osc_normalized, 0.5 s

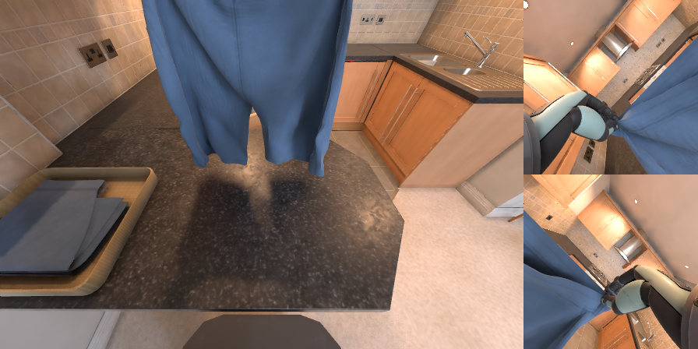R 578 -149 1433, 50 -1 -87, 87 0 50, 0, tips 15 39 102, 19 47 106, 7 44 104. L 583 190 1431, 50 0 -87, -87 0 -50, 0, tips 11 -40 101, 19 -47 105, 3 -46 103. Base. Head 0 39. Camera 148 0 1365, 69 0 -73, 0 -100 0

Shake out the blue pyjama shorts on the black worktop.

[-0.004, 0.000, 0.002, 0.000, 0.000, 0.000, 1.00, 0.000, 0.000, 0.000, 0.000, 0.000, 0.000, 0.000, 0.000, 0.000, -0.004, 0.000, 0.002, 0.000, 0.000, 0.000, 1.00, 0.000, 0.000, 0.000, 0.000, 0.000, 0.000, 0.000, 0.000, 0.000, 0.000, 0.000, 0.000, 0.000, 0.000]
